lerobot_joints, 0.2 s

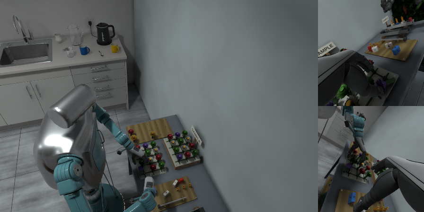R joints 28 49 -30 105 94 -66 -53, 412 -186 193, 5 25 -97, 19 95 26, 96, tips 15 -12 123, 21 106 124, 4 106 125. L joints 12 28 -53 117 -1 -56 55, 370 32 81, 10 -30 -95, -96 23 -17, 54, tips 15 -12 125, 21 -81 126, 4 -82 126. Torso joints 427. Base. Camera 343 -749 1424, 11 70 -70, 99 -9 6
{"right_j1.pos": 27.8, "right_j2.pos": 49.1, "right_j3.pos": -29.5, "right_j4.pos": 105.0, "right_j5.pos": 94.4, "right_j6.pos": -65.9, "right_j7.pos": -52.9, "right_grip.pos": 100, "right_thumb_x.pos": 15.1, "right_thumb_y.pos": -12.0, "right_thumb_z.pos": 123.1, "right_index_x.pos": 21.2, "right_index_y.pos": 105.7, "right_index_z.pos": 124.2, "right_middle_x.pos": 4.0, "right_middle_y.pos": 106.3, "right_middle_z.pos": 125.3, "left_j1.pos": 11.8, "left_j2.pos": 27.6, "left_j3.pos": -52.7, "left_j4.pos": 117.0, "left_j5.pos": -1.2, "left_j6.pos": -56.1, "left_j7.pos": 54.7, "left_grip.pos": 56, "left_thumb_x.pos": 14.9, "left_thumb_y.pos": -12.2, "left_thumb_z.pos": 124.7, "left_index_x.pos": 21.3, "left_index_y.pos": -81.1, "left_index_z.pos": 125.6, "left_middle_x.pos": 3.9, "left_middle_y.pos": -81.5, "left_middle_z.pos": 125.5, "t1.pos": 427.2, "forward.pos": 0.0, "left.pos": 0.0, "turn_left.pos": 0.0}

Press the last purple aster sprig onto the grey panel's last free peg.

{"right_j1.pos": 27.8, "right_j2.pos": 49.1, "right_j3.pos": -29.5, "right_j4.pos": 105.0, "right_j5.pos": 94.4, "right_j6.pos": -65.9, "right_j7.pos": -52.8, "right_grip.pos": 100, "right_thumb_x.pos": 15.0, "right_thumb_y.pos": -12.0, "right_thumb_z.pos": 123.1, "right_index_x.pos": 21.2, "right_index_y.pos": 105.6, "right_index_z.pos": 124.3, "right_middle_x.pos": 4.0, "right_middle_y.pos": 106.3, "right_middle_z.pos": 125.3, "left_j1.pos": 10.9, "left_j2.pos": 26.2, "left_j3.pos": -52.7, "left_j4.pos": 114.6, "left_j5.pos": -3.8, "left_j6.pos": -55.4, "left_j7.pos": 55.4, "left_grip.pos": 57, "left_thumb_x.pos": 15.0, "left_thumb_y.pos": -12.8, "left_thumb_z.pos": 124.7, "left_index_x.pos": 21.3, "left_index_y.pos": -81.3, "left_index_z.pos": 125.6, "left_middle_x.pos": 4.0, "left_middle_y.pos": -81.9, "left_middle_z.pos": 125.4, "t1.pos": 427.2, "forward.pos": 0.1, "left.pos": -0.1, "turn_left.pos": 0.0}
